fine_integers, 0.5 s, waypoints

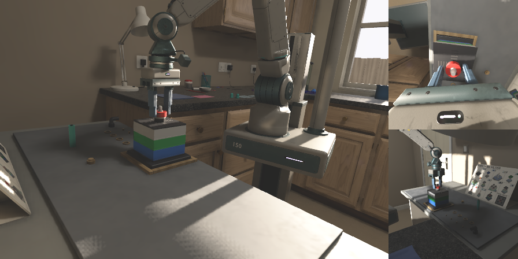R 443 -201 156, 0 1 -100, 100 -4 0, 46. Camera 965 258 295, -81 -53 -26, -56 83 7
44260,-20145,15600,-22627,-21735,-90,4645

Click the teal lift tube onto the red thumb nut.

44258,-20292,16430,-22750,-21607,-86,4477
